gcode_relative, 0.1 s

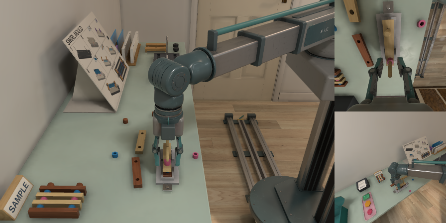R 645 481 60, 0 0 -100, -100 0 0, 37. Camera 649 1088 554, 0 -86 -50, -100 0 1

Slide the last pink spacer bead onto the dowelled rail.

G91 G1 X-1.0 Y-1.0 Z17.8
